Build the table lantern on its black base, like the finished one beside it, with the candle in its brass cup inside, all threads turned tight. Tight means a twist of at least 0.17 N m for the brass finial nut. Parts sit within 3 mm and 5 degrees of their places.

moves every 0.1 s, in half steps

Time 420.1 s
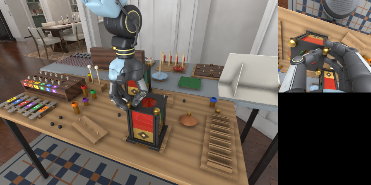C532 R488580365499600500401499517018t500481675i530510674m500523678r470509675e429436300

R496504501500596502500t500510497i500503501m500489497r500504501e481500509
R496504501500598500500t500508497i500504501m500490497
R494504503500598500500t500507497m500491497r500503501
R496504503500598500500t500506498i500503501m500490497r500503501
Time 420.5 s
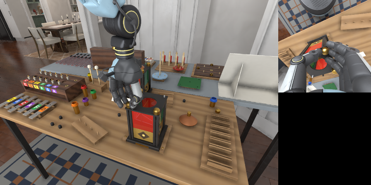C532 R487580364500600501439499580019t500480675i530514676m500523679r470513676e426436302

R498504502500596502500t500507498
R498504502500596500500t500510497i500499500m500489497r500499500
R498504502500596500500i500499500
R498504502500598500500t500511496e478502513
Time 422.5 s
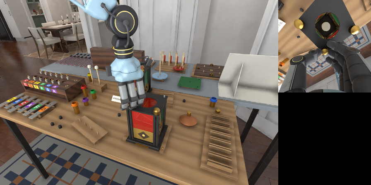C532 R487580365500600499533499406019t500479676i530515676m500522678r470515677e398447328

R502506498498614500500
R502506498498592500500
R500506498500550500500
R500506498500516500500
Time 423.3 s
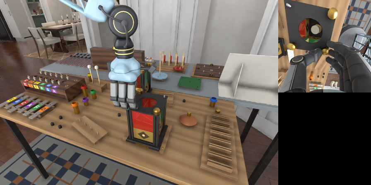C532 R487580365500600499473499404020t500479676i530515676m500522678r470515677e391454337

R500504498498458500500t500499500m500501500
R500504498500418500500i500501500r500501500
R499502496500394500500t500499500i500502500m500501500r500502500
R500502498500388500500t500499500i500502500m500501500e542458441
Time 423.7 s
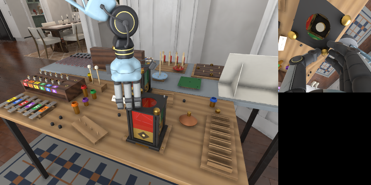C532 R487580365500600498518498402023t500476676i530516676m500523678r470516677e397449330

R498502500500388500500t500498500i500504500m500503500r500504500
R500502500500392500500t500496499i500504500m500504500r500505500
R500500498502394500500m500502500
R500502500500396500500t500498500i500504501m500500499r500505501
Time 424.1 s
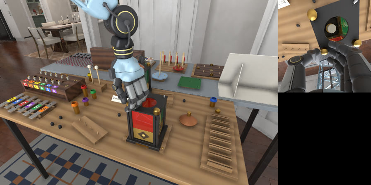C532 R487580365501600499581498441030t500473676i530520676m500526678r470521677e406442320

R500502500500396500500i500504501m500499500
R500502500500400500500m500499500
R500502498500402500500i500502501r500502500e527486466
R500502498500402500500i500502501
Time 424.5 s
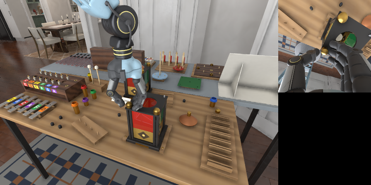C532 R487580365502600500600498507030t500472676i530524678m500525678r470524678e413439312

R500502500500402500500
R500502500500402500500
R502502500500404500500
R500502502500404500500
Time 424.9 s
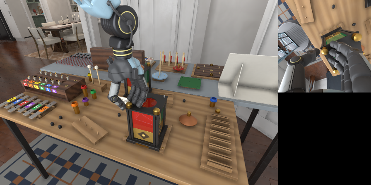C532 R487581365502600500573498569029t500472676i530525678m500525678r470525678e418437308

R500502500500406502500
R500502498500406502500
R502502500500406500500
R502502500500406500500e512496486
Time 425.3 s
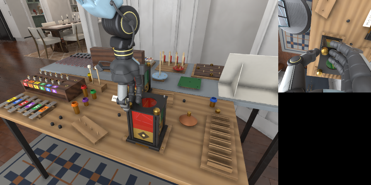C532 R487581365501600501516499599029t500472676i530525678m500525678r470525678e422436304

R500502500500406500500
R500502500500406500500
R500502500500406500500
R500502500500406500500
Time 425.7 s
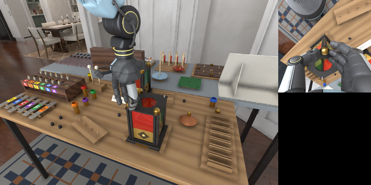C532 R487581365500600501452499588029t500472676i530525678m500525678r470525678e425436302

R500502500500406500500
R500502500500406500500
R500502500500406500500
R500502500500406500500
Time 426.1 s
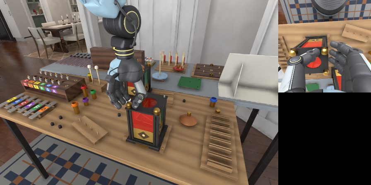C532 R487581365499600500409499541029t500472676i530525678m500525678r470525678e428436300

R500502500500406500500
R500502500500406500500
R500502500500414500500e503498495
R500502500500446500500
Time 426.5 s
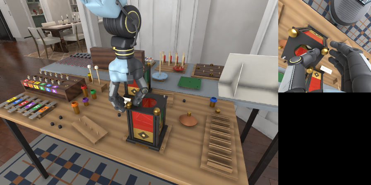C532 R487581365499600499402499478029t500472676i530525678m500525678r470525678e431436299

hold
hold
R500502500500500500500t500501500i500499500
R500502500t500504500i500496500m500496500r500497500
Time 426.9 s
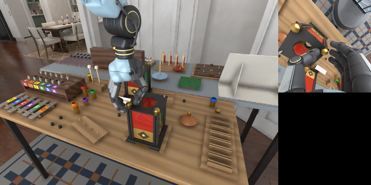C532 R487581365499600499405499469029t500473676i530524678m500525678r470525678e431436299

Rt500505500i500495500m500495500r500495500
Rt500505500i500495500m500495500
Rt500505500i500496500m500496500r500495500
Rt500506498i500497499m500496499r500498499
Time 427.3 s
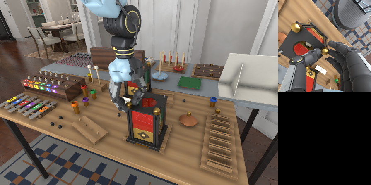C532 R487581365499600499405499469022t500476676i530519678m500522679r470520678e431436299

Rt500516493i500493497m500491496r500494497
R500502500500508500500t500523490i500490496m500487495r500491497
R500502500500522500500t500519492i500493498m500488496r500494498
R498502500500546500500i500496499m500486496r500496499
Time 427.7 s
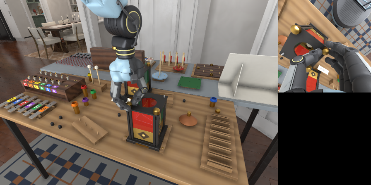C532 R487581365499600499402499478019t500480675i530510675m500523678r470512675e431436300

R496502499500572500500t500516494
R496502499500590500500t500513496i500501501m500486496r500500501
R496502501500596500500t500511496i500502501m500487496r500502501
R496502501500598500500t500510496i500503501m500490497
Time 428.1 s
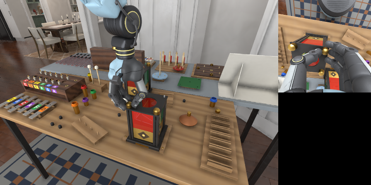C532 R487581365499600500407499537019t500480676i530511676m500522679r470512676e429436301

R498502500500598502500t500507497i500504501m500491498r500503501
R498502500500598502500t500506498m500492498r500503501
R498502502500598500500m500491498r500503501
R498504502500596500500m500491497
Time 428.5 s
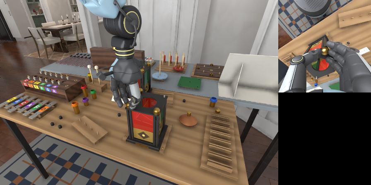C532 R487581365499600501451499587020t500478676i530514676m500522679r470515677e426436302

R498504502500596500500t500508497e477502509
R500504502500596500500
R498502502500596500500t500509497
R500502502500596500500i500499500m500491497r500499500
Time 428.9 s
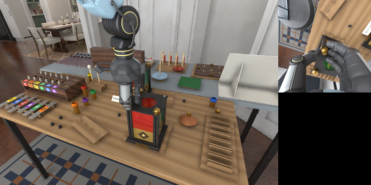C532 R487581365500600501514499599020t500478676i530514676m500521679r470516677e423436304

R500504502500598500500t500510496
R500504502500598500500
R500504502500596500500e474502518
R502502502500596500500t500509497
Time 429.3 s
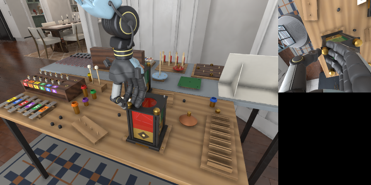C532 R487581365501600501572499569019t500479675i530513676m500522679r470515677e419437307

R502504502500596500500
R502504502500598498500
R502502502500598498500
R502504502500600500500e465512527
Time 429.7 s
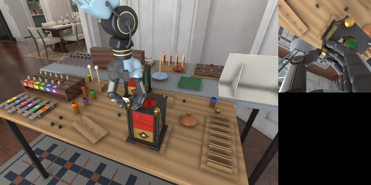C532 R487581365502600500598498517019t500479676i530513676m500522679r470515677e414438312

R502504502500602500500
R502504502500604500500
R504504499500606500500
R504504499500608500500
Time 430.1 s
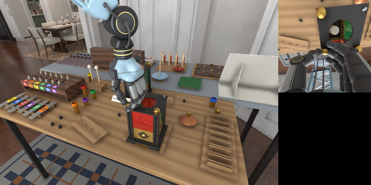C532 R487581365501600499581499441019t500479676i530513676m500522678r470515677e407442319

R504504499498608500500e452528549
R504504499498610500500
R502504500500612500500
R502504498500614498500
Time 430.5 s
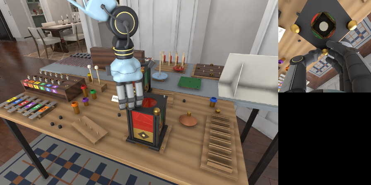C532 R487581365500600499518499402019t500479676i530513676m500522678r470515677e398448328

R502504498498612500500
R502504498498580500500
R502504498500538500500
hold
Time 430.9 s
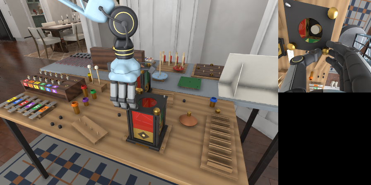C532 R487581365500600499472499404019t500479675i530513676m500522678r470515677e391454336

hold
R502502498t500507498i500501500m500492497
R502500498498492500500t500503499i500501500m500496499e498498500
R502500498498456500500t500499500i500501500m500501500e513482480
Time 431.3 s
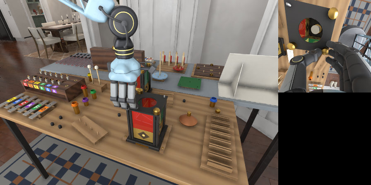C532 R487581365500600498476498403021t500478676i530514676m500522679r470515677e391454337

R500502498500416500500r500501500
R501502496502394500500t500499500i500501500r500502500
R502502498500390500500m500501500
R500502500500390500500t500499500i500503500m500502500r500503500
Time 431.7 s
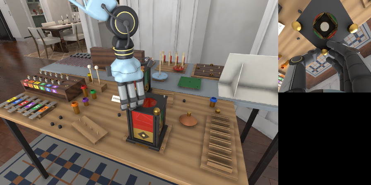C532 R487581365501600499537498407024t500476676i530515676m500523679r470516677e399447327

R498502500500390500500t500497499i500504500m500504500r500504500
R500500498500392500500t500496499m500502500e538472452
R500502498500396500500
R500502500500398500500t500499500i500504500r500503500
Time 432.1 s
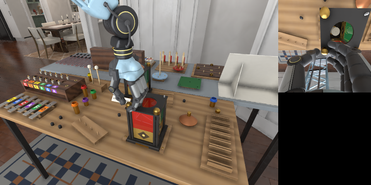C532 R487581365501600499594498465030t500473675i530518676m500526679r470520677e408441318

R502502500502400500500i500505501m500499500r500504501
R500502500502400500500i500505501
R500502500500402500500i500504501r500503501
R500502500500402500500
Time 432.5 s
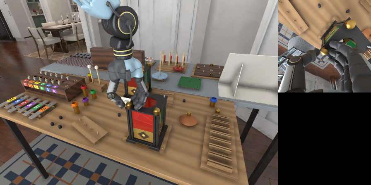C532 R487581365502600500595498533029t500473675i530524677m500525679r470524678e415438311

R500500500500402500500
R500502500500404500500m500500499
R500502500500404500500e516494482
R500502500500406500500
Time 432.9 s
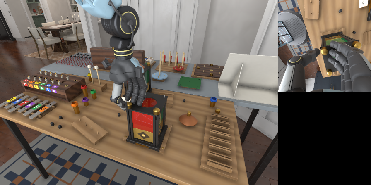C532 R487581365501600501553499584029t500473675i530525677m500525678r470525678e419437307

R500502498500406500500
R502502498500406500500
R502502500500406500500
R500502502500406500500
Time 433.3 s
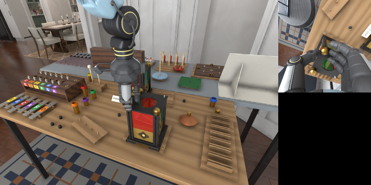C532 R487581365500600501491499600029t500473675i530525677m500525678r470525678e423436304

R500502500500406500500
R500502500500406500500
R500502500500406500500
R500502500500406500500
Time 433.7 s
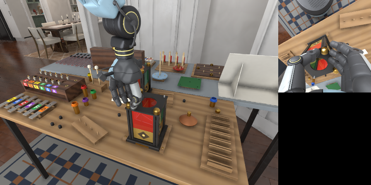C532 R487581365499600501432499574029t500473675i530525677m500525678r470525678e426436302

R500502500500406500500
R500502500500406500500
R500502500500406500500
R500502500500406500500
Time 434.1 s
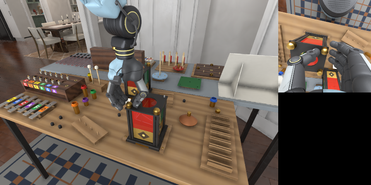C532 R487581365499600500402499517029t500473675i530525677m500525678r470525678e429436300

R500502500500406500500e505500495
R500502500500414500500
R500504500500446500500
hold
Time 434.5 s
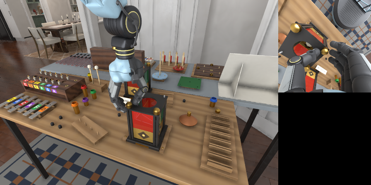C532 R487581365499600499404499470029t500473675i530525677m500525678r470525678e431436299

R500502500500498500500
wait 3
Rt500501500i500499500m500499500r500499500
Rt500504500i500497500m500496500r500496500
hold
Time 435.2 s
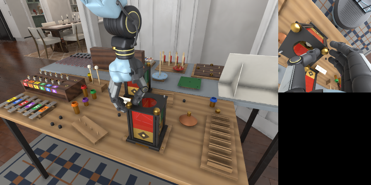C532 R487581365499600499405499469028t500473675i530524677m500525678r470524678e431436299

Rt500504500i500496500m500496500r500496500
Rt500504500m500501500r500496500
Rt500499500i500497500m500501500
Rt500509496i500497499m500494498r500496498
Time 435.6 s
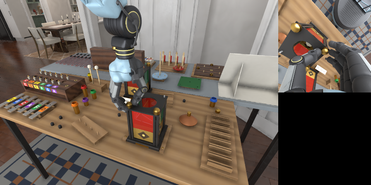C532 R487581365499600499405499470023t500477676i530520677m500523678r470519678e431436299

Rt500520491i500492497m500488496r500491496
R500502500500502500500t500527488i500488496m500484495r500488495
R498502498500514500500t500524489
R495502497500532500500t500523490i500494498m500481494
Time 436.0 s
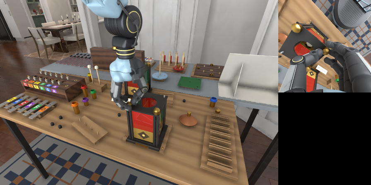C532 R488581365499600500404499473017t500483673i530509674m500523678r470508673e431436299

R495504497500560500500t500519492r500498500
R494506499500582502500t500514495i500501501m500481494r500501502
R494506499500594502500t500510497i500503502m500485495r500503502
R494506499498596502500t500508498i500504502m500486496r500504502
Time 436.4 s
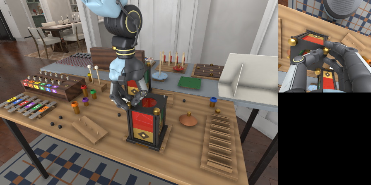C532 R488580365499600501402499522016t500484673i530508674m500524679r470508674e429436300

R494508501498598502500t500505499i500505502m500489497r500505502
R494508501500598502500t500502500i500506502m500490497r500505502
R496508501500598500500t500499501i500506502m500492498r500506502
R496508503500596500500t500498501m500493498e479502511
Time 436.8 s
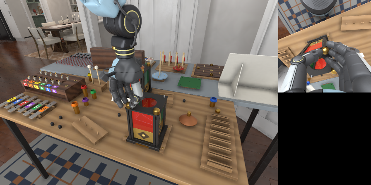C532 R487580364500600501437499577018t500482674i530515677m500523679r470513676e427436301

R498508502500596502500i500503501m500492498e480502515
R498508502500598502500
R498508500500598500500t500502500m500494498
R498508500500598500500
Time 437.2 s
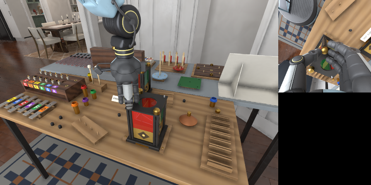C532 R487580365500600501498499600018t500479675i530517677m500521679r470516677e423436304

R498508500500596500500
R498508502500596500500
R498508502500596500500
R500508502500598500500
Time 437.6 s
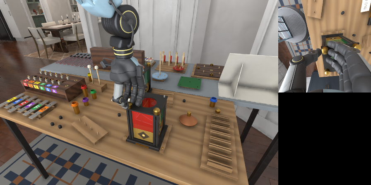C532 R487580365501600501559499580019t500479675i530517677m500521678r470516677e420437307

R500508502500598500500e473506522
R500508502500598500500e469508523
R500508502502598500500e469510525
R500508502500600500500e469510525
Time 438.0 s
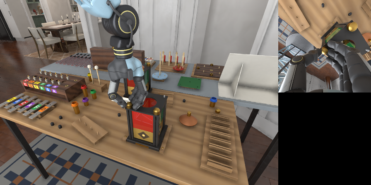C532 R487580365501600500597499526019t500479675i530517677m500521678r470516677e414438311

R500508502500602500500e468512531
R500508502500604498500
R502508502500604498500
R502508502498606500500
